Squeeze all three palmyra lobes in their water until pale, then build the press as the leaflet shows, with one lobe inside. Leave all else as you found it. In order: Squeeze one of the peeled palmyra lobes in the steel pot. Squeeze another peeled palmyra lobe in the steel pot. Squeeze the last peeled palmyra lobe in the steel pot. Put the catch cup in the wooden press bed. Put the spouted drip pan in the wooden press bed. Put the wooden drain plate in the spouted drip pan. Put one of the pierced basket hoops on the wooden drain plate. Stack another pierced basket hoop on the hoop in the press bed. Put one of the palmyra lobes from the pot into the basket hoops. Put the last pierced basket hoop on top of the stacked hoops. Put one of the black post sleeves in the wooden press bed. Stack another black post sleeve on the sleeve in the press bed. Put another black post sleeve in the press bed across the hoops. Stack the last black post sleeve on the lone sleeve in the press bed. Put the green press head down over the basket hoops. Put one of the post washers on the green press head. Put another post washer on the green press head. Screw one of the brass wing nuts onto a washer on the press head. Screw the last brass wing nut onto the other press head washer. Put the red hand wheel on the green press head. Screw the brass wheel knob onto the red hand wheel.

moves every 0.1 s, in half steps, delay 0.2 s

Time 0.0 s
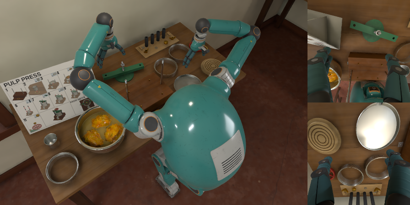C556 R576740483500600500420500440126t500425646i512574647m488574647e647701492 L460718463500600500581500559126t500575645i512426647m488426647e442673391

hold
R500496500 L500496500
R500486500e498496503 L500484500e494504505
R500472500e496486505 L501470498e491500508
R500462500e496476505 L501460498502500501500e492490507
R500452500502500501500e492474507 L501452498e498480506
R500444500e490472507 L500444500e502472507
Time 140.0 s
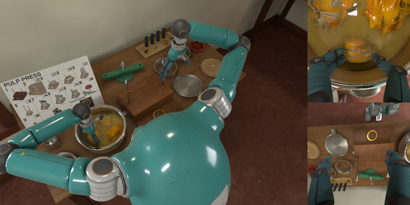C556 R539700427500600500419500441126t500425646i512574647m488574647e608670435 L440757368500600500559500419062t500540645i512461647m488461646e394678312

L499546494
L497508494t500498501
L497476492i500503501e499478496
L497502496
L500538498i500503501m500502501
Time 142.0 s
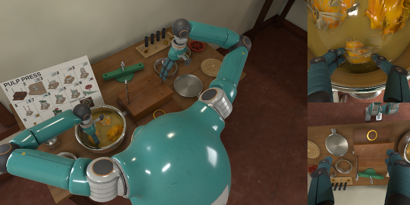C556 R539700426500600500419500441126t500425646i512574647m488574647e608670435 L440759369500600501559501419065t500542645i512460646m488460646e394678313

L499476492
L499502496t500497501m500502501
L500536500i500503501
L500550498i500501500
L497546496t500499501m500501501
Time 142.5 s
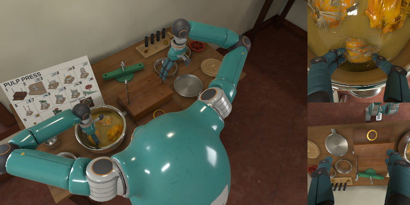C556 R539700426500600500419500441126t500425646i512574647m488574647e608670435 L440758369500600501559501419063t500541645i512460646m488461646e394678313

L497508494m500501501
L499476494t500497501
L499502496t500497501m500502501
L500538498i500502501e503514510
L500550498t500499500i500501501
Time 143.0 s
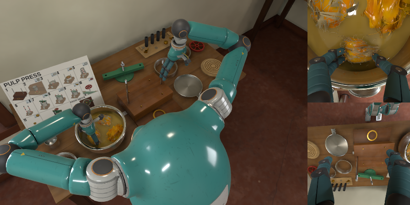C556 R539700427500600500419500441126t500425646i512574647m488574647e608670435 L440757368500600500559500419062t500540646i512461646m488461647e394678312

L497544496m500501500
L497508494
L497476492t500496501m500502501
L497502496i500503501m500503501
L500538500m500502500
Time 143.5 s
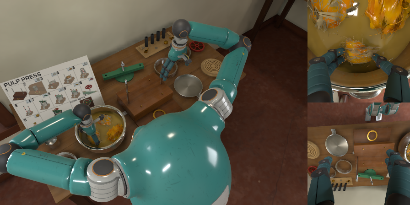C556 R539701427500600499419500441126t500425646i512574647m488574647e608670435 L440757368500600500559500419063t500540645i512460647m488460646e394677312

L502550498t500499500i500501500m500501500
L499546494t500498500m500501500
L497508494
L497468494i500503501
L499454496
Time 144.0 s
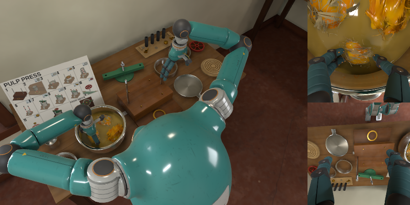C556 R539701426500600500419500441126t500425646i512574647m488574647e608670435 L440758368500600501559501419064t500541645i512459646m488459646e394678312

L502454500
L502472500t500501500i500499500
Li500499500
hold
Lm500499500
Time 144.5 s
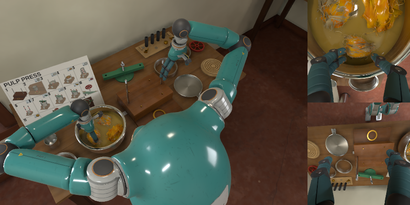C556 R539700426500600500419500441126t500425646i512574647m488574647e608670435 L440750368500600500559500419061t500539645i512461647m488461646e394674311

hold
hold
hold
hold
hold
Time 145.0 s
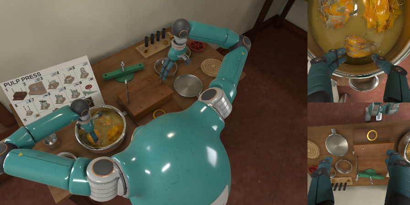C556 R539700426500600500419500441126t500425646i512574647m488574647e608670435 L440750368500600500559500419062t500540645i512461647m488461646e394674311

hold
hold
hold
hold
hold
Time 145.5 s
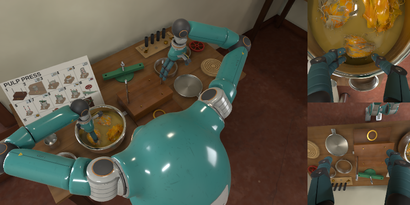C556 R539700426500600500419500441126t500425646i512574647m488574647e608670435 L440750368500600500559500419062t500540645i512461647m488461646e394674311

hold
hold
hold
hold
L500518500
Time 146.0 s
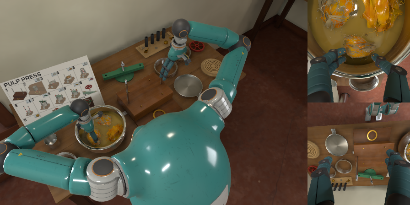C556 R539700426500600500419500441126t500425646i512574647m488574647e608670435 L440750368500600500559500419062t500540645i512461647m488461646e394674311

L498538498
L498546498e501520506
L498542500e501516506
L500538500
L502542498
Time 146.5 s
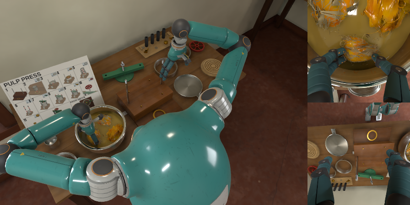C556 R539700426500600500419500441126t500425646i512574647m488574647e608670435 L440757368500600500559500419063t500541645i512461646m488461646e394677312

L499540496m500501501
Lt500497501
Lt500496501
Lt500495501i500501502m500503501
Lt500494501
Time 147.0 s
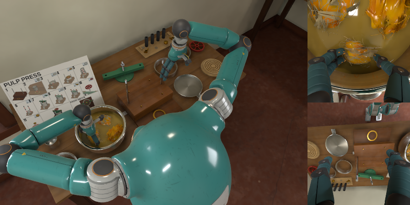C556 R539701426500600500419500441126t500425646i512574647m488574647e608670435 L440759369500600501559501419067t500543645i512460645m488459646e394678313

Lm500504501
L497536494t500493502
L497534494i500502503m500505502
L499502494t500492502
L499476494t500491501
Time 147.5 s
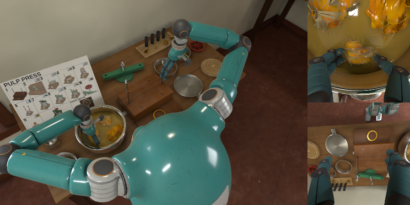C556 R539700426500600500419500441126t500425646i512574647m488574647e608670435 L440759369500600501559501419067t500543645i512460646m488459646e394678313

L498504498i500503501m500506500
L500540500
L501552496t500499499i500502499m500501499
L499548494m500500499
L497512494t500498500m500500501
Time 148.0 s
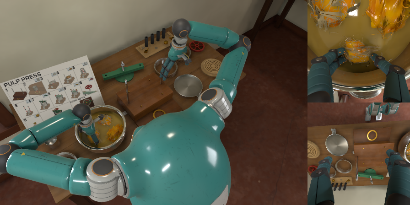C556 R539700426500600500419500441126t500425646i512574647m488574647e608670435 L440758369499600501559501419061t500538646i512460647m488462646e394678312

L499478494t500498501m500501501
L499504496t500499501
L500540498i500503500m500501500
L502550498t500502500i500501500m500499500e503522508
L499546494
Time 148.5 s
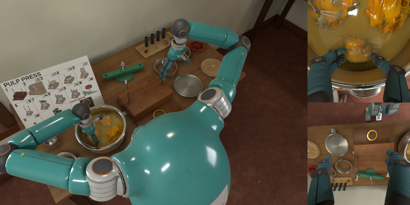C556 R539700426500600500419500441126t500425646i512574647m488574647e608670435 L440758369500600501559501419061t500539645i512461646m488461646e394679312

L499510494m500501501
L499478492
L497502496m500503501
L500538498t500500501m500502500
L502550498
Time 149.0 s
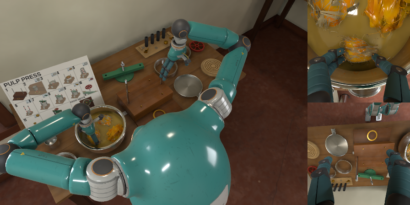C556 R539700427500600500419500441126t500425646i512574647m488574647e608670435 L439757368500600500559500419062t500540645i512461647m488461647e394677312

L499546494m500501500
L499508494
L499476492
L497502496t500497500
L500538498t500498500i500502501
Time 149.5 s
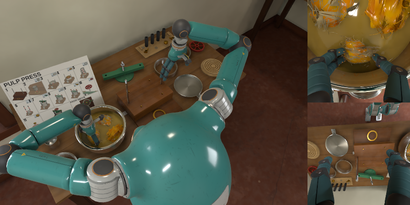C556 R539701427500600499419500441126t500425646i512574647m488574647e608670435 L440757368500600500559500419063t500541646i512460646m488460646e394678312

L502550498t500499499i500501500e503522510
L499546494498500500500
L497508494t500497501
L497476492i500503502
L499500496
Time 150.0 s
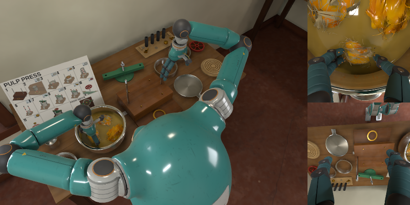C556 R539701426500600500419500441126t500425646i512574647m488574647e608670435 L440758368499600501559501419065t500541644i512459646m488459646e394678312

L502538500t500498501
L502550498t500499500i500501500
L499546496
L497508494
L497476494i500503501
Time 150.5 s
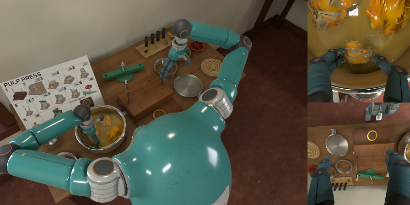C556 R540700426500600500419500441126t500425646i512574647m488574647e608670435 L440759369499600502558502419066t500542645i512459646m488459646e394679312

L497502496m500503501
L500538500i500503501m500501501
L502550498i500501500
L499546494i500502501
L499508494t500498501e500496502
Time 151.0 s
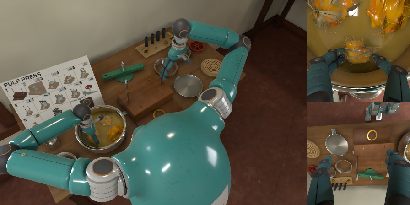C556 R539700426500600500419500441126t500425646i512574647m488574647e608670435 L440759369499600502558502419064t500541645i512460646m488460646e394679312

L499476492e498476498
L497502496t500498501m500503500
L500538498i500503501
L502550498t500499500i500502500m500501500
L499546496t500498500m500501500
